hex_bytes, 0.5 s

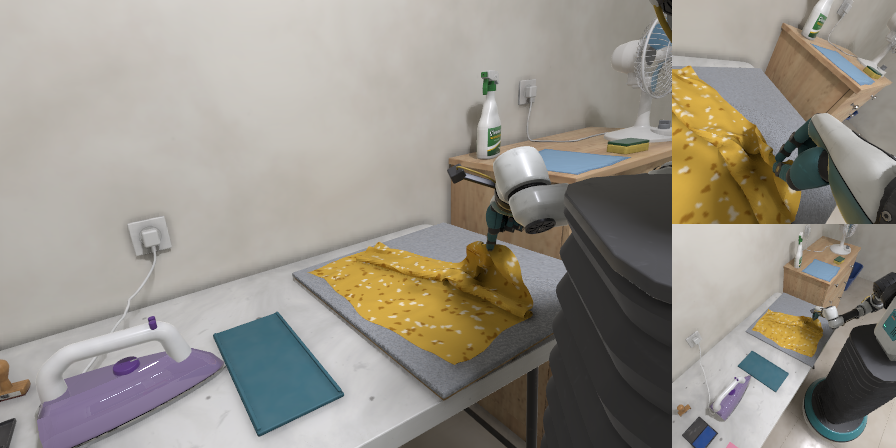R 291 343 776, -12 98 18, 43 -11 90, 0, tips 16 40 124, 18 53 125, 7 45 63, -10 43 56, -22 42 51. Camera 491, -3 33 94, 100 9 0

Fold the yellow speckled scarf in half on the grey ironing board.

B2A46B8F6B9D9415EEFFF81087D7B381B77E7B0800800800800800800800800800
